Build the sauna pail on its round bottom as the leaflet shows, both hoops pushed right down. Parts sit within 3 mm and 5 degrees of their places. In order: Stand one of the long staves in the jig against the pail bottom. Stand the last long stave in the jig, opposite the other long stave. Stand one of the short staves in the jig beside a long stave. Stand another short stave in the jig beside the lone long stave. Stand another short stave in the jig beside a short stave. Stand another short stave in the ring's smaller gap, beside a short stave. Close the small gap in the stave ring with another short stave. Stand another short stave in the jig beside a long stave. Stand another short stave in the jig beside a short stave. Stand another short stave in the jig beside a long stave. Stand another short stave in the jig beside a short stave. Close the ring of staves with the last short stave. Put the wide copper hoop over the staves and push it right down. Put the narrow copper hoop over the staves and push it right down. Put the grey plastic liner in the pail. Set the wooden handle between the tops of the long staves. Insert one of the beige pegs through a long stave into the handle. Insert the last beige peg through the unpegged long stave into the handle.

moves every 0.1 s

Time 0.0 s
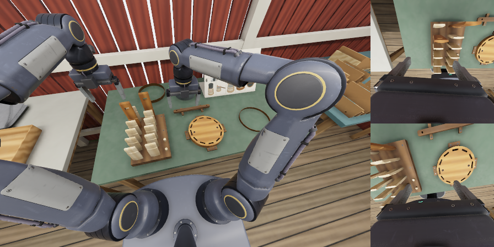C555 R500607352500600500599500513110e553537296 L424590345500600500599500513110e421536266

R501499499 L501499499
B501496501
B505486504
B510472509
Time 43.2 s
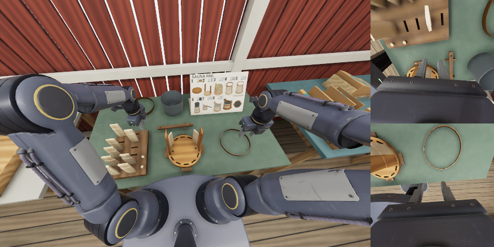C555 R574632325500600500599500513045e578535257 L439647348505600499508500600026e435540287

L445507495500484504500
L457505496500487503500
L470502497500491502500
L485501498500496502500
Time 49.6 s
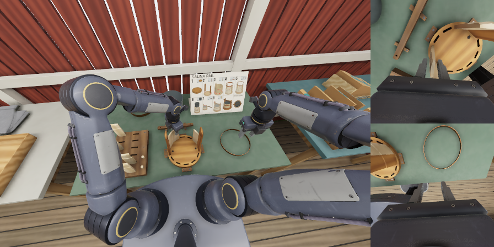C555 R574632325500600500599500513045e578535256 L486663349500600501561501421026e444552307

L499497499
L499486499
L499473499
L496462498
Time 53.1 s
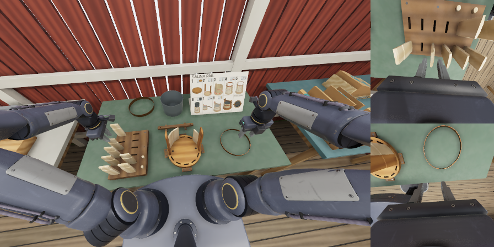C555 R574632325500600500599500513045e578535257 L398651332500600500513500401026e406544271

L500524499
L500521499500500501474
L501512499
L501503499
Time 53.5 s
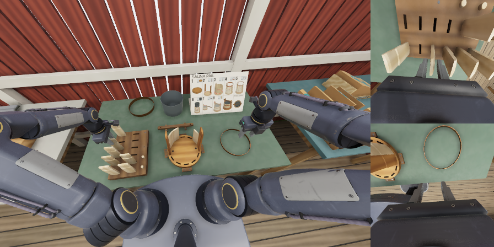C555 R574632325500600500599500513045e578535257 L398660332500600500513500401024e405547276

hold
hold
hold
L500497499
L501486499
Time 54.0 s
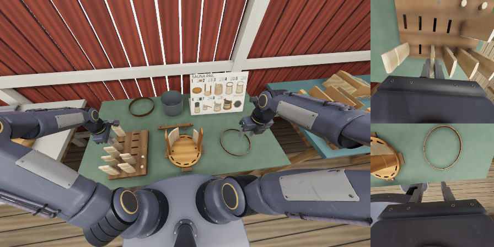C555 R574632325500600500599500513045e578535257 L398660332500600500513500401009e405547276

L504474501500498500500
L519473508500488500500
L537479515500476500500
L551487521500467500500
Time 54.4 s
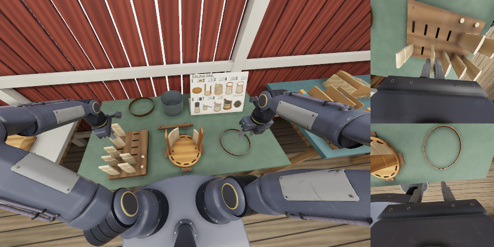C555 R574632325500600500599500513045e578535257 L406650335499600500532500405009e409543274

L558494523500462499500
L561497525500459499500
L561498525500459500500
L562498525501459500500
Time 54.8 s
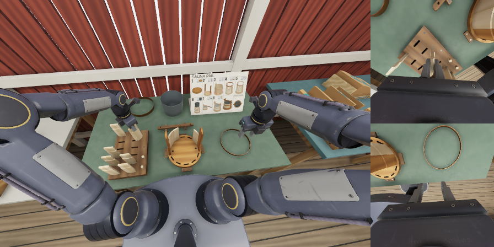C555 R574632325500600500599500513045e578535257 L432648346500600499579500439009e419543285

L561497525501460500500
L560497525500459500500
L562498525500458499500
L561498522501459500500
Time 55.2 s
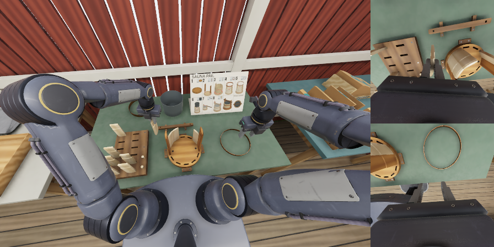C555 R574632325500600500599500513045e578535256 L455647356499600499599500488009e435546297

L563499520501457500500e544510521
L564500515501458500500
L563501511500460499500
L564502506501460499500
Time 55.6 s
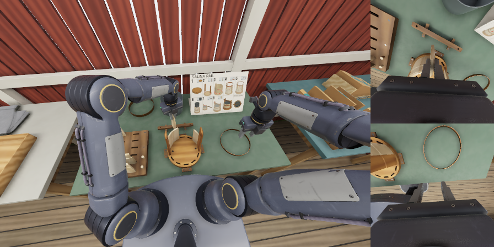C555 R574632325500600500599500513045e578535256 L487648365500600499584501555009e455551304

L564504500501460500500
L554509489501464500500
L538513480500470499500
L517515475500481499500
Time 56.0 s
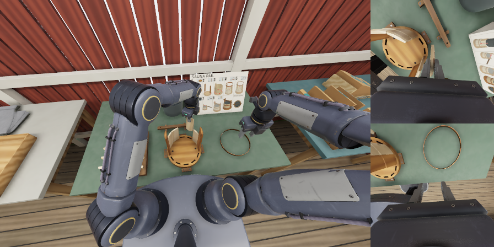C555 R574632325500600500599500513045e577535256 L510652361500600500544501590009e473554303

L500513477
L495506486
L498501494500500500500
hold
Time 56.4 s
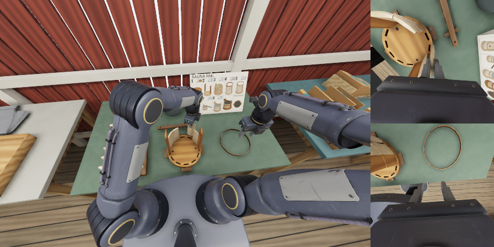C555 R574632325500600500599500513045e578535256 L510655355500600500538500592009e474553301

hold
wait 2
L498499500
L497500500
hold
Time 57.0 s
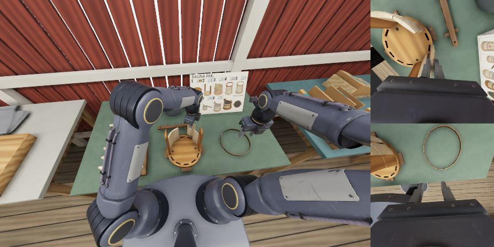C555 R574632325500600500599500513045e578535256 L510655355500600500539500592009e474553301

hold
hold
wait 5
L497501493
L494504488501500499500
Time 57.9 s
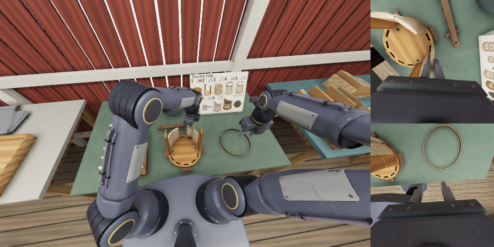C555 R574632325500600500599500513045e578535256 L509656354500600500539500592009e474552301

L495506490
L497506495
L499507498
L499507499
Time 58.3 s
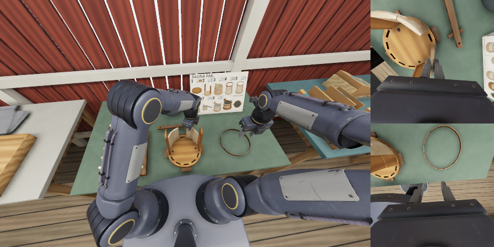C555 R574632325500600500599500513045e578535256 L508659352501600500539499592009e474552300

hold
hold
hold
hold
L499504499
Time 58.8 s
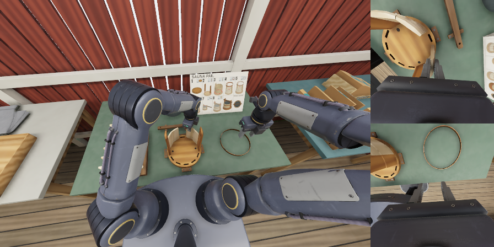C555 R574632325500600500599500513045e578535256 L508660352501600500539499592009e474552301

L499508499500500500517
L499506499
hold
hold
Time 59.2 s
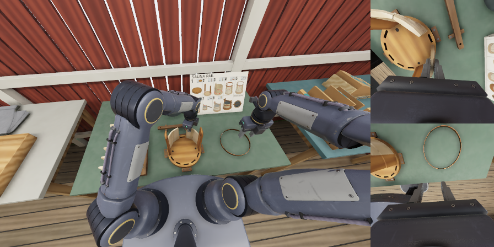C555 R574632325500600500599500513045e578535257 L508662352501600500539499592013e474553301

hold
hold
L500496499
L500484499
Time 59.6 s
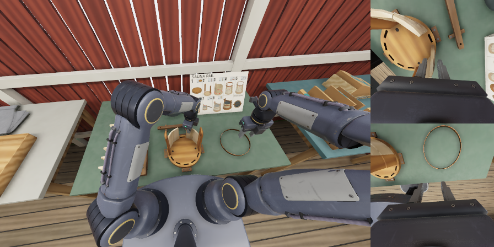C555 R574632325500600500599500513045e578535256 L508661352500600500539500592026e474553301

L498470499
L493460499
L484457500500499500500
L463471500500495500500
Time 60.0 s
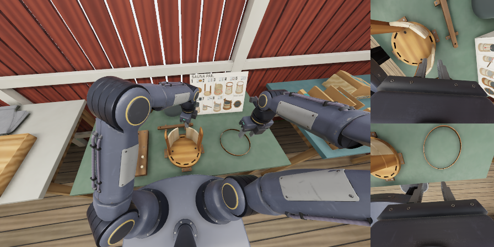C555 R574632325500600500599500513045e577535256 L505647352501600501538499592026e469547296

L443487501500492500500
L433499502500491500500
L431503501499491500500
L430504501499490500500
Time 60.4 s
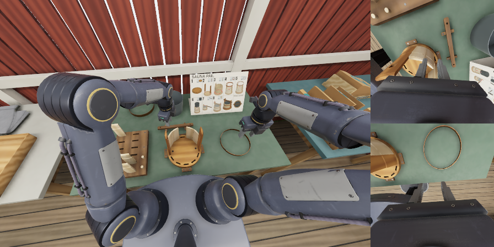C555 R574632325500600500599500513045e578535257 L475645353501600500524500597026e455542292

L431503501500491501500
L430503502500491501500
L429504502500491500500
L429505501500491500500
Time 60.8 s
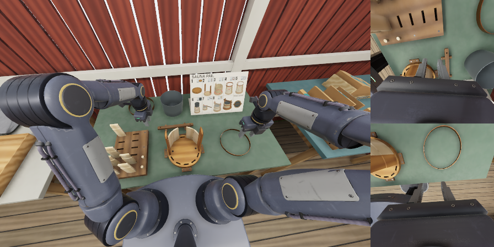C555 R574632325500600500599500513045e578535256 L445647354501600500510500599026e442541291

L430504501500491501500
L429503502500490501500
L431503502500491500500
L434504501500491500500
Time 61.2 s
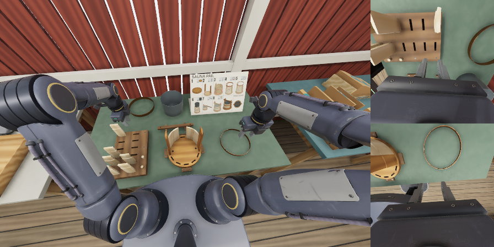C555 R574632325500600500599500513045e578535256 L418648355501600500498500600026e431544293

L436504501500491501500
L450503501500494501500
L465502500500496500500
L483500500
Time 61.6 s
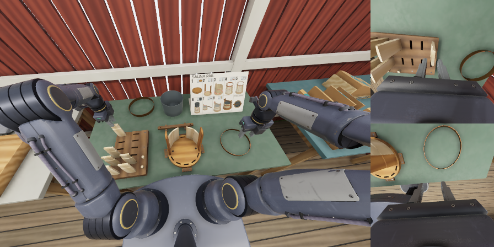C555 R574632325500600500599500513045e578535256 L395650356501600499488501599026e423549296

L495499499501499501500
hold
hold
hold
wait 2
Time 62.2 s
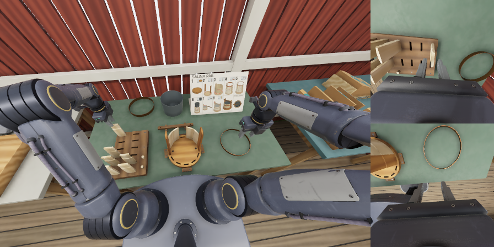C555 R574632325500600500599500513045e578535256 L394650356500600500487500599026e423549296

hold
hold
L502500500
hold
L501499499
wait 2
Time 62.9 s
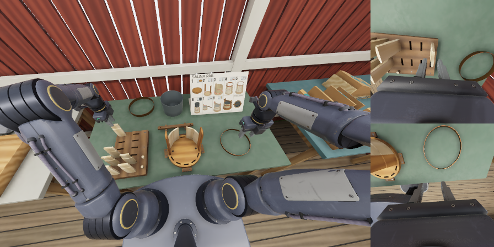C555 R574632325500600500599500513045e578535256 L395650356500600500487500599026e423549296

L500510499
L500521499e494509509
L500524499
L500521499500500500474
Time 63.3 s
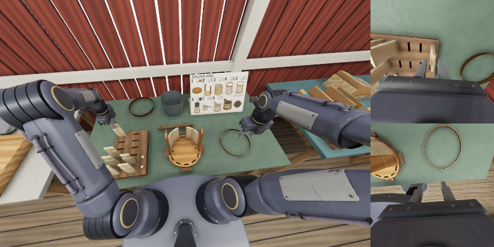C555 R574632325500600500599500513045e578535256 L395657356500600500487500599026e421551299

L500512499
hold
hold
hold
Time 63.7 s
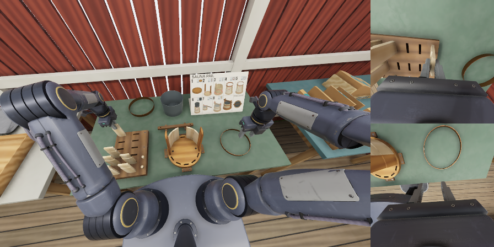C555 R574632325500600500599500513045e578535256 L395660356500600500487500599010e421553300

hold
L501497500
L501485500
L504473500500502500500
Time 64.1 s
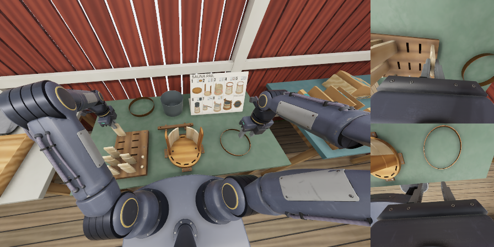C555 R574632325500600500599500513045e578535256 L395658356500600500487500599009e421552299

L519473501500515500500
L536479503500530500500
L551487505500542500500
L558495505500547500500
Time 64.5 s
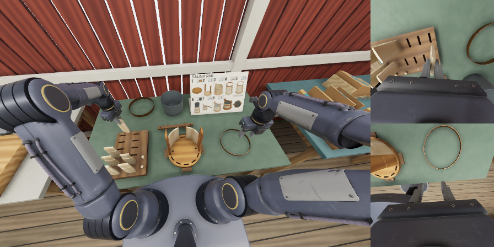C555 R574632325500600500599500513045e578535257 L409649358500600500527500596009e425547294

L562498506500550500500
L562498506499551500500
L561498506499549500500
L561497506500549499500
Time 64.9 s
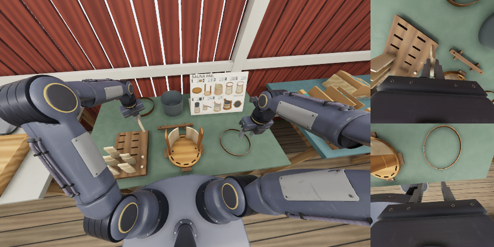C555 R574632325500600500599500513045e578535256 L436648361499600499586501551009e430546296

L562497506500550499500
L562498505500551499500
L561500503500550500500
L559502501501550500500
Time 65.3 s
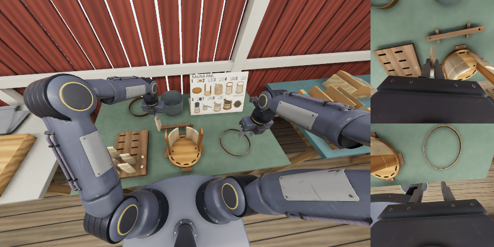C555 R574632325500600500599500513045e578535256 L463648363499600499597500477009e437549302

L554505496500549499500
L550508493500549499500
L546511490500549499500
L542512487500548500500
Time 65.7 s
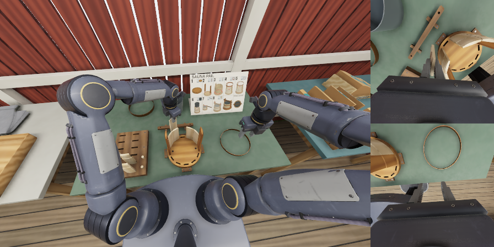C555 R574632325500600500599500513045e578535256 L485651361500600500556500417009e443554308

L534511487501540500500
L524509489500529499500
L513505493500516499500
hold
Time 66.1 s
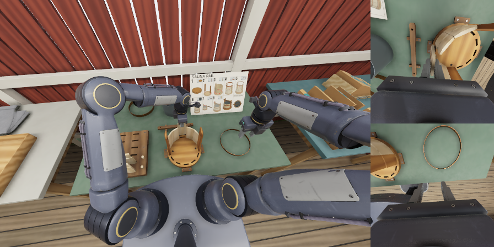C555 R574632325500600500599500513045e578535256 L497656357500600500513500401009e447557311

hold
L499499499500500500500
hold
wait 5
L500502493
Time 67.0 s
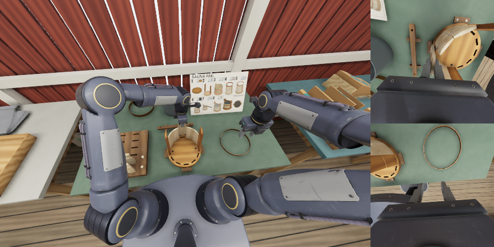C555 R574632325500600500599500513045e578535256 L497655357500600500513500401009e447557311

L500505488
L500506490
L500506495
L499507498
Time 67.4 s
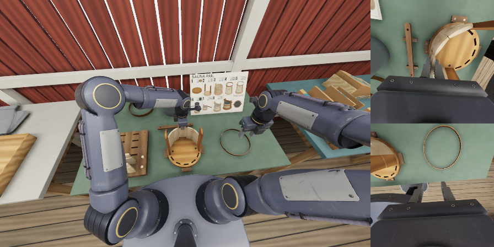C555 R574632325500600500599500513045e578535256 L497658353500600500513500401009e447556311

L499506499
L499503499
hold
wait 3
L499500498
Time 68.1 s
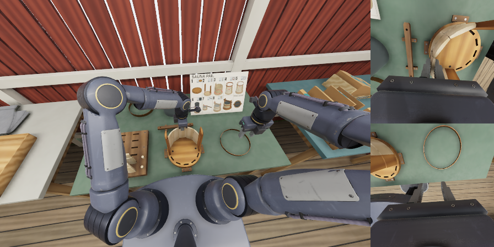C555 R574632325500600500599500513045e578535256 L497660353500600500513500401009e447557311

hold
hold
L499499499
hold
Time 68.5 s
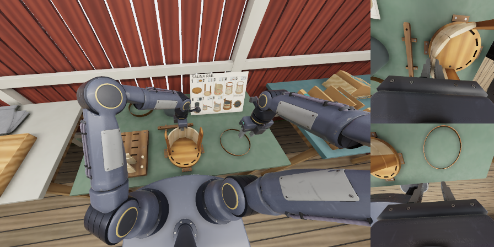C555 R574632325500600500599500513045e578535256 L497660353500600500513500401009e447557311

hold
L499504499
L499508498500500500517
hold
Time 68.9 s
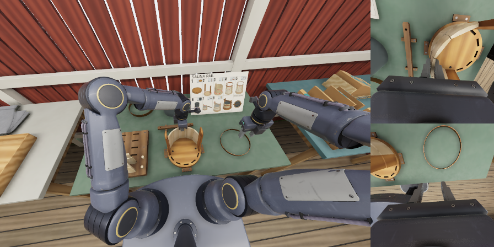C555 R574632325500600500599500513045e578535256 L497662353500600501513501401009e448558312

L499502499
hold
hold
hold
L500497499
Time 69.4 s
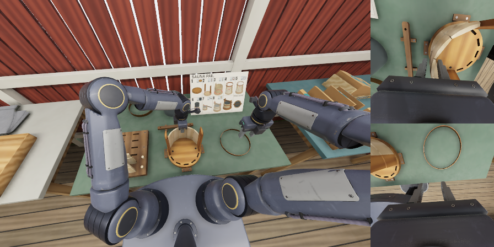C555 R574632325500600500599500513045e578535256 L497663353500600500513500401026e448558312

L500486499
L499473499
L496462498
L489458498
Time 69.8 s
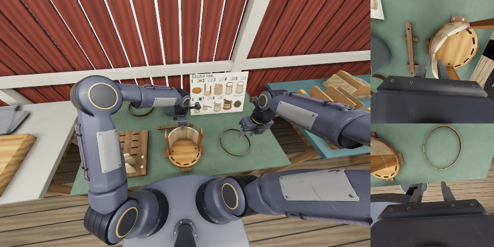C555 R574632325500600500599500513045e578535256 L496652353500600500513500401026e445554308

L472467496501500496500
L455481493501500493500
L444492486501500491500
L444500479501500491500
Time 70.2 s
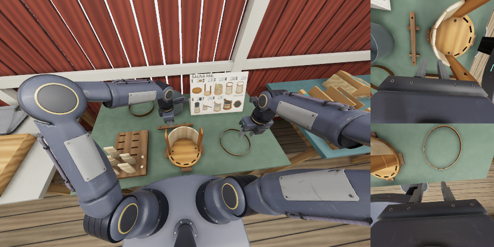C555 R574632325500600500599500513045e578535256 L482643351507600502513501401026e429547297

L444504471501500491500
L449505465501500491500
L450506461501500491500
L452506460500500491500
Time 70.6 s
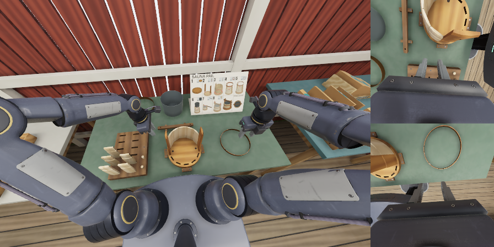C555 R574632325500600500599500513045e578535257 L459645338521598504513501401026e413542278

L452506459500500491500
L453506460501500491500
L454506460501500492500
L458505463501501493500
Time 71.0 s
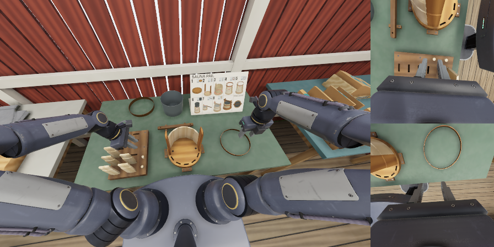C555 R574632325500600500599500513045e578535257 L436648319536593505514500401026e409540259

L467504471500501494500
L477503480500500496500
L488502489500500498500
hold
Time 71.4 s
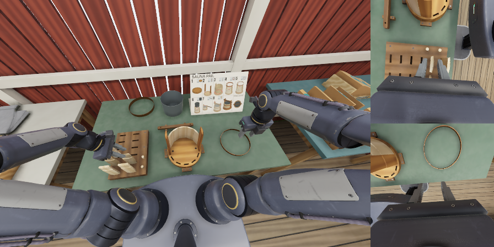C555 R574632325500600500599500513045e578535257 L425649310542591506513500401026e410539254

hold
L500499500
hold
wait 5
L501500500
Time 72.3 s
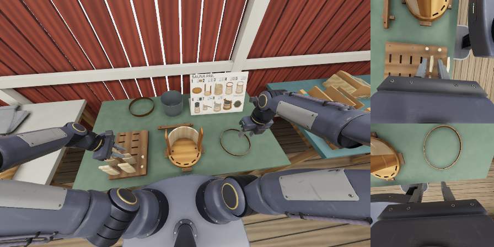C555 R574632325500600500599500513045e578535257 L425649310542591506513500401026e410539254

hold
L500500499
hold
L500501499
L500510499
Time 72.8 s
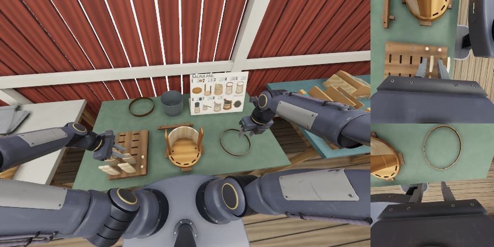C555 R574632325500600500599500513045e578535257 L425650310542591506513500401026e409539254

L500520499
L500523500
L500521500500500500474
L501513499
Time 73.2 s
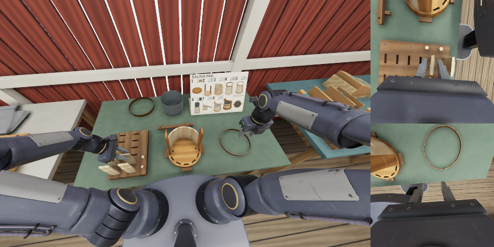C555 R574632325500600500599500513045e578535257 L425659310542591505513500401026e403543260

hold
hold
L500499499
hold
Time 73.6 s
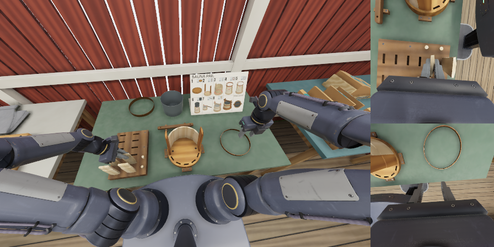C555 R574632325500600500599500513045e578535257 L425660310542591505513500401009e403544261

L500497499
L501486499
L504474500
L522471502
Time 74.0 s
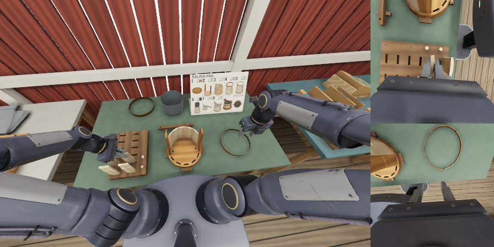C555 R574632325500600500599500513045e578535257 L425656310542591505513500401009e407541257

L542476504
L557486501500495500500
L563493497500489500500
L565496492500485499500
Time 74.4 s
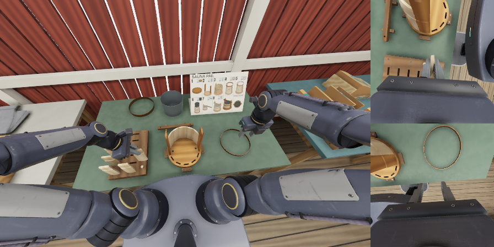C555 R574632325500600500599500513045e578535257 L448648311540591508521500402009e413537253

L564497489501482499500
L553498490501483499500
L542499494500486499500
L538500497500488499500
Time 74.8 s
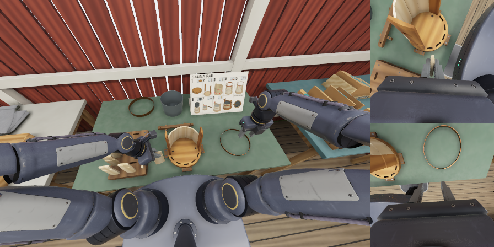C555 R574632325500600500599500513045e578535257 L471647307537591518544500410009e416536255

L536500498500489499500
L535499500500489499500
L535500501500488499500e523496523
L533500502500489500500
